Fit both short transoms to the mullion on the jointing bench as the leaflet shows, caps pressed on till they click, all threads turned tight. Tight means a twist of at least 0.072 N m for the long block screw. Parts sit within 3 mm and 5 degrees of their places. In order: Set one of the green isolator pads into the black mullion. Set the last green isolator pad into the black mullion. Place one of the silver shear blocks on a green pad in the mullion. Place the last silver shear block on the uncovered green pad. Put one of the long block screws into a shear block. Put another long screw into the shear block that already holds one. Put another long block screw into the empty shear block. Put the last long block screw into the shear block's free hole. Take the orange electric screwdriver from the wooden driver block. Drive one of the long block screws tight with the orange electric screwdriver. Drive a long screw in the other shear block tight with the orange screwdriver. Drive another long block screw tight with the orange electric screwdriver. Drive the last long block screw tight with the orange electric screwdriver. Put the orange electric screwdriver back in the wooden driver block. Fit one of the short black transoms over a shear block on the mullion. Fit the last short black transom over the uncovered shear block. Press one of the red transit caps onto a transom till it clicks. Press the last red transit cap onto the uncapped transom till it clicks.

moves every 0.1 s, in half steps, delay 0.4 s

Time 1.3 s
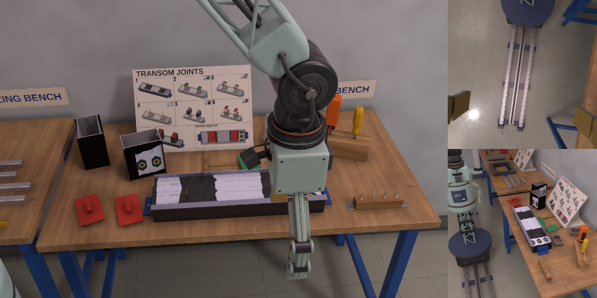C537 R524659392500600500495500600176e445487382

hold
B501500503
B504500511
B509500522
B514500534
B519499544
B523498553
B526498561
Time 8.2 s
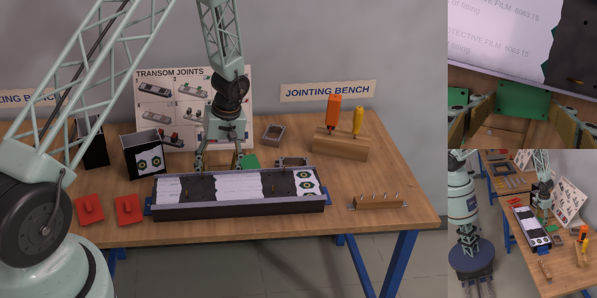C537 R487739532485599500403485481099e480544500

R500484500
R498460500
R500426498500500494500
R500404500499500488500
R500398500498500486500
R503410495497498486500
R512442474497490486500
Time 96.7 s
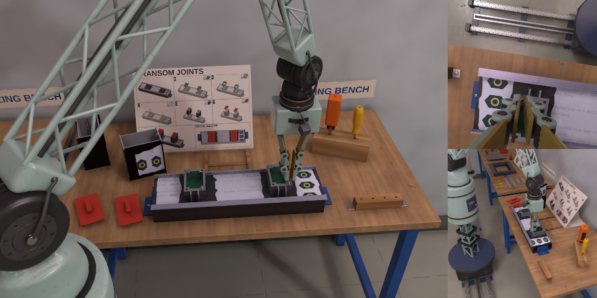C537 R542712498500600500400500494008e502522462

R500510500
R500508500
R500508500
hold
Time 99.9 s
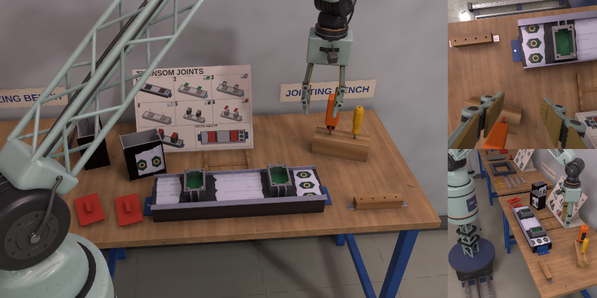C537 R573681546499600499403499523070e504537476

R528510544503508497500
R514518523
R506512509503502497500
hold
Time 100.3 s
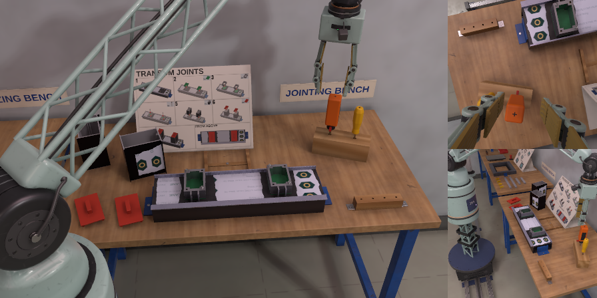C537 R583675563499600499405499533070e508552484

hold
hold
R500500500500500500500
hold
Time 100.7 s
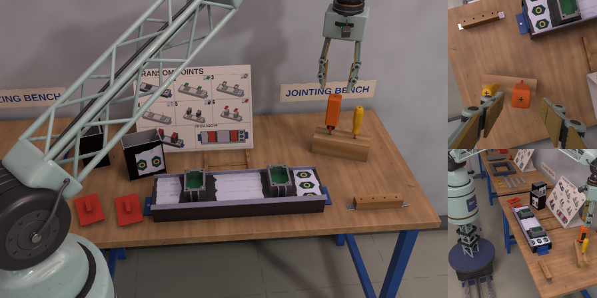C537 R586677568499600499406500535070e510556486

hold
R500520500500496500492
R500542500500492500500
R500568502
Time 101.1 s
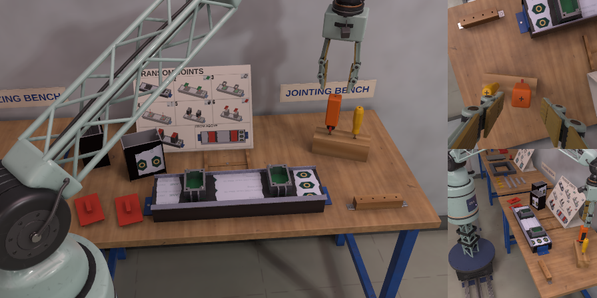C537 R586677568500600500407500535070e509556486

R500578500500498500500
R500580500
R502574500
R500552500
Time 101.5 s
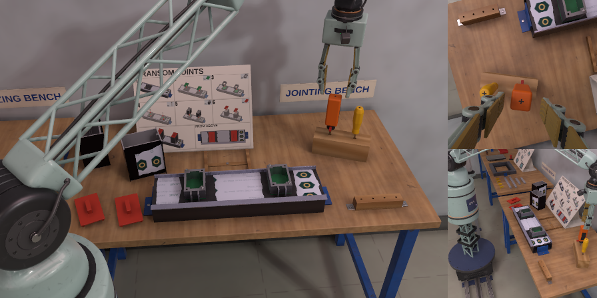C537 R586683568500600500405500532063e510558487

R500532500
R500512500
hold
hold
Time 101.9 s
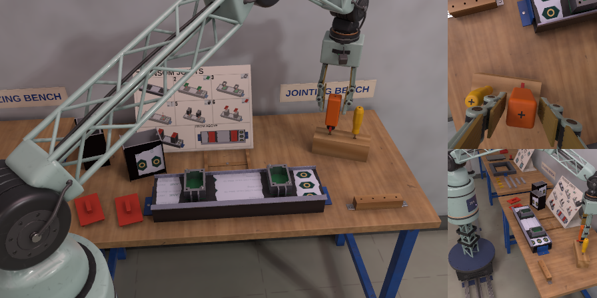C537 R586700568499600499405499532062e513567489

R500500500502500500460
R500500500500498500460
R500500500500498500460
R500500502500500500460
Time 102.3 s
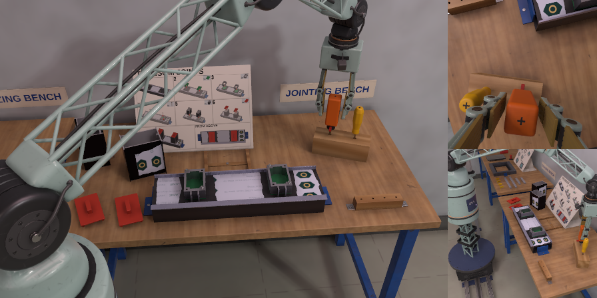C537 R586702568500600500405500532062e513568490

R500502500500502500490
R498502500500500500490
R498502500500500500490
hold
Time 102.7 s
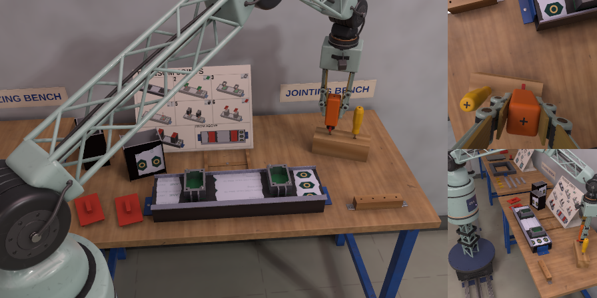C537 R586702568500600500405500531042e513568490

hold
hold
hold
R500490500
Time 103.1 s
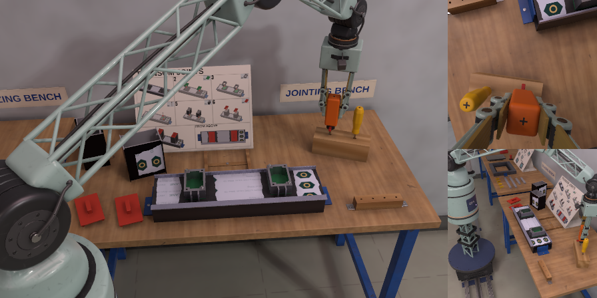C537 R586702568500600500405500532041e513568490

R500476500
R500450500
R500434500
R500428500
R500430500
R500436500
R499448496
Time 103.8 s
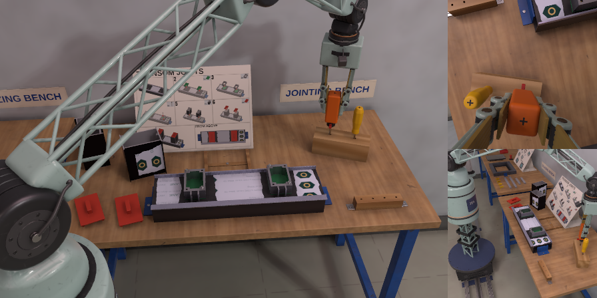C537 R586698568500600500405500532041e512565489

R483466473
R466480449
R456488435
R452486426
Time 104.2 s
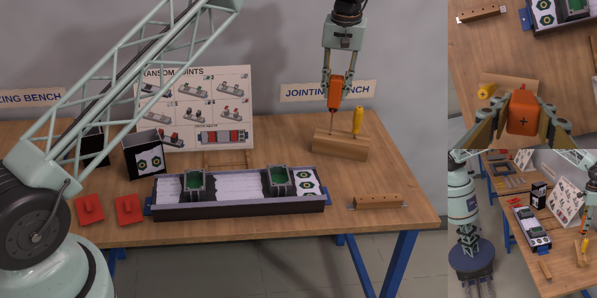C537 R586682568500600500405500532041e510557486

R449486420
R445486415
R445486413
R445488413
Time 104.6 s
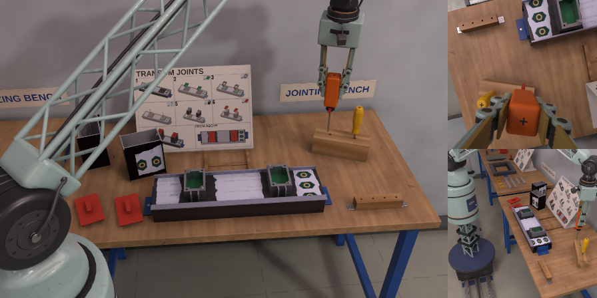C537 R581678559501600501405501532041e506544480

R445486413
R445488413
R445488413
R445490413
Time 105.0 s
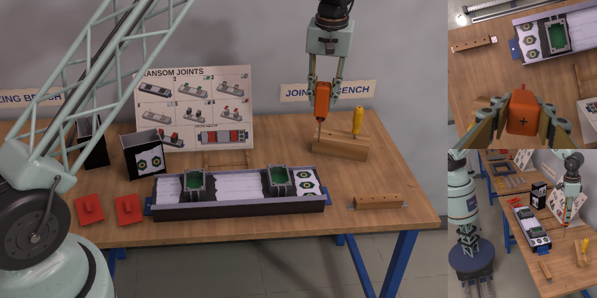C537 R569676541501600502405501532041e499526470

R445492413
R445494415
R449500422
R456506435
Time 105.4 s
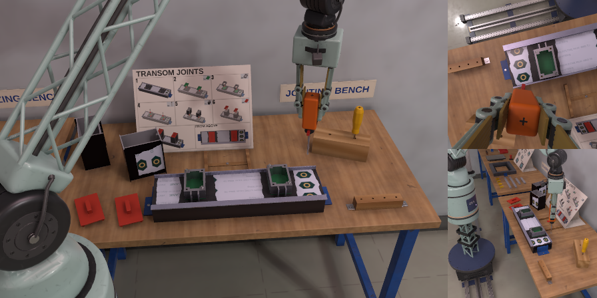C537 R555674519501600502405501532041e490509456

R475512459
R489514480
R499510496
hold
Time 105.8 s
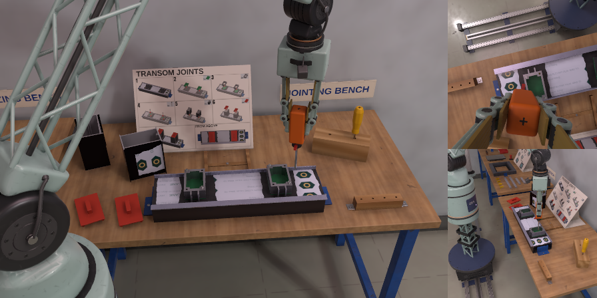C537 R545673503501600502405501532041e485501449

hold
R500502500
R500508500
R500510500
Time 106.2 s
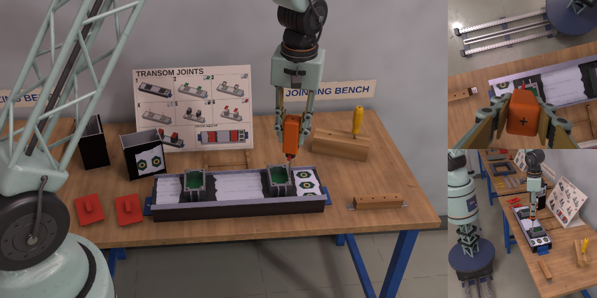C537 R541676497499600500405500532041e486501448

R500508500
R500508500
R500510500
R500512500
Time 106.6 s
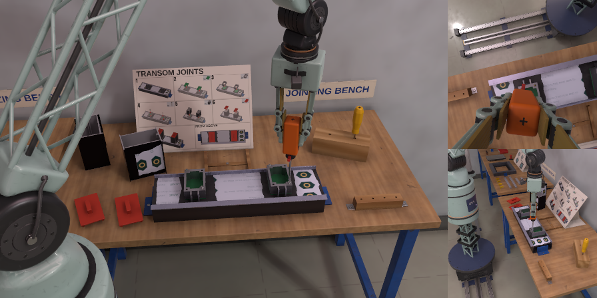C537 R541677498500600500405500532041e486501448

R500514500
hold
R500516500
R500516500500500500500
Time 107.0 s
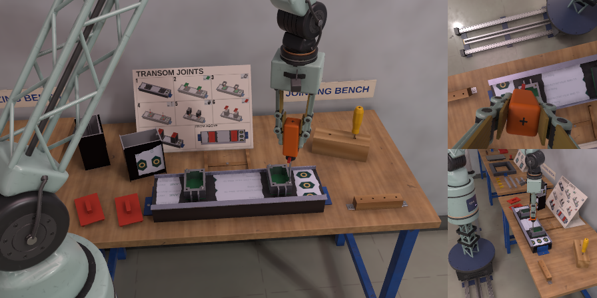C537 R542678498500600500405500532041e486502448

hold
hold
R500516500
R500516500
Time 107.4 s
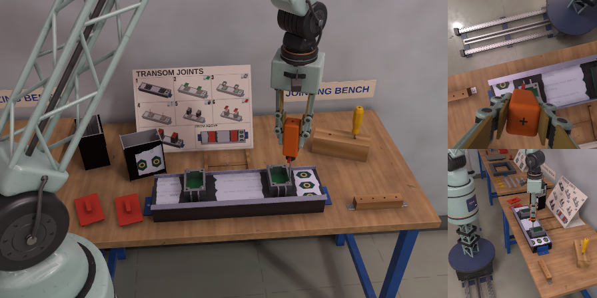C537 R542678498500600500405500532041e487502449

hold
hold
R500516500
hold
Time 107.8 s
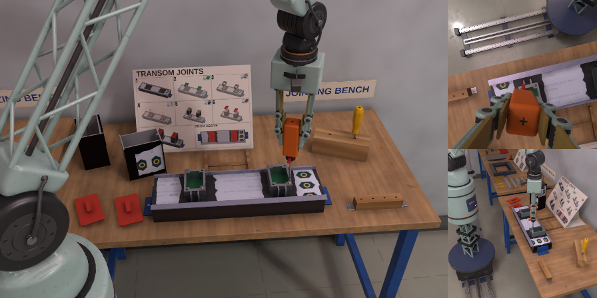C537 R542679498500600500405500531041e487502449

R500516500
hold
hold
R500516500
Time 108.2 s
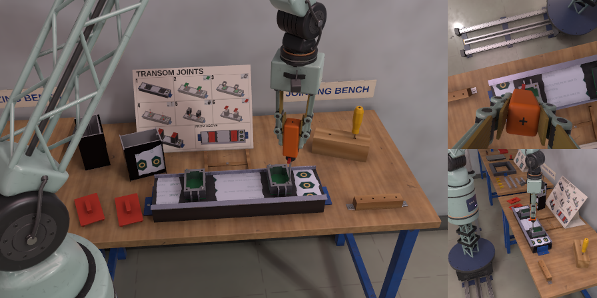C537 R542679498500600500405500532041e487502449

hold
hold
R500516500
hold
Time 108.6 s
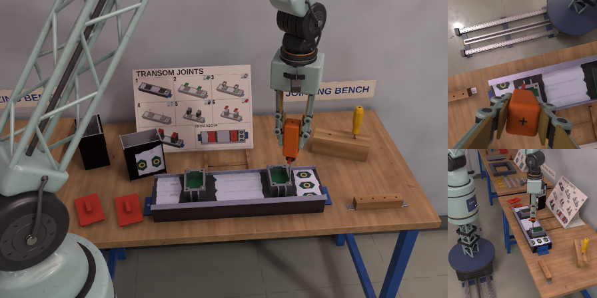C537 R542679498500600500405500532041e487502449

R500516500
hold
hold
hold
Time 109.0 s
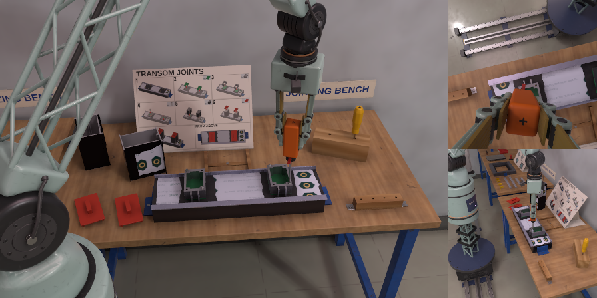C537 R542679498500600500405500531041e487502449

hold
hold
hold
hold
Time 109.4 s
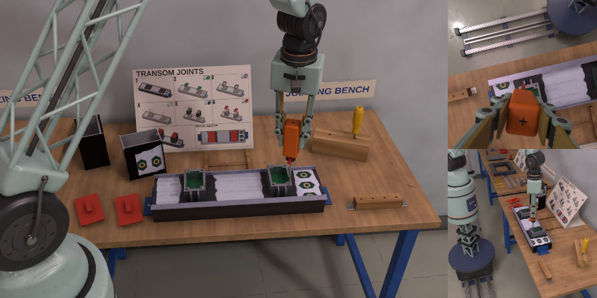C537 R542680498500600500405500531042e487502449

hold
hold
hold
hold
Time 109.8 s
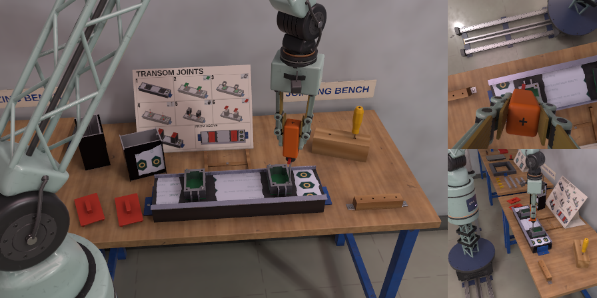C537 R542680498500600500405500530041e487502449

hold
hold
R500502498
R500488498
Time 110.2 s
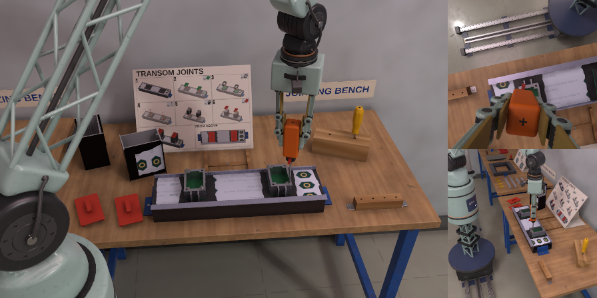C537 R542680498500600500404500530041e487502449

R500466498
R489446499
R446438497
R398446495
R385490496
